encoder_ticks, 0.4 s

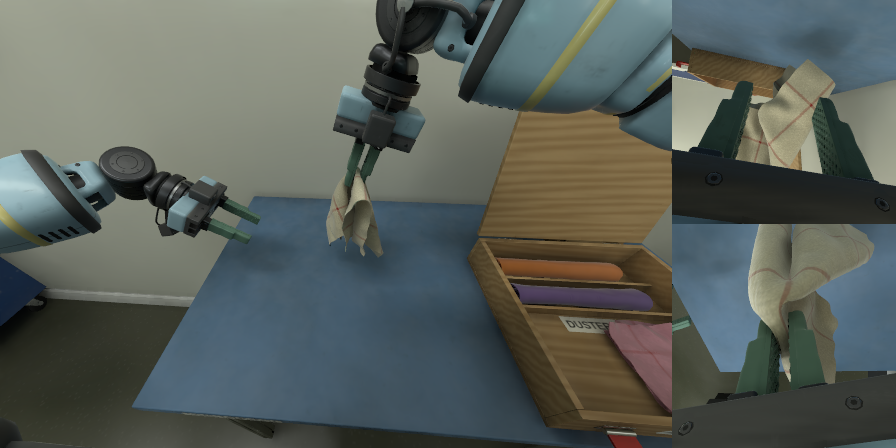R joints 140 14 -90 76 -64 87 64, 535 3 257, 0 26 -97, 0 -97 -26, 9. L joints 118 62 -92 97 143 -60 -72, 521 210 144, 1 -84 -54, 100 1 0, 46. Torso joints 381. Base. Head 5 42. Camera 207 7 450, 74 6 -67, 9 -100 0
3646,2212,1030,2912,1317,3041,2772,9,3391,2759,1007,3149,3670,1367,1234,46,381,0,0,2048,2104,2525

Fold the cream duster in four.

3647,2212,1030,2913,1317,3041,2773,5,3391,2759,1007,3150,3670,1367,1235,46,381,0,0,2048,2103,2525
